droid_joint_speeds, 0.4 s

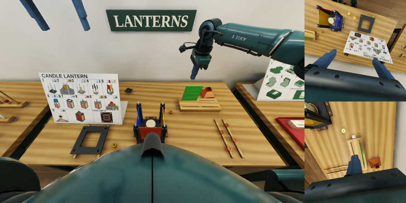R joints 101 34 -100 74 -81 89 -51, 560 -214 251, 0 0 -100, 100 -1 0, 0. L joints 147 34 -127 77 -47 101 -148, 462 250 492, 0 0 -100, 0 100 0, 110. Torso joints 500. Base. Head 0 49. Camera 108 0 565, 66 0 -75, 0 -100 0

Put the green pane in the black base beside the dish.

[-0.03, 0.01, -0.01, -0.04, -0.02, -0.03, -0.05, 0.75, 0.00, 0.00, 0.00, 0.00, 0.00, 0.00, 0.00, 0.00, 0.000, 0.000, 0.000, 0.000, 0.00, 0.00]
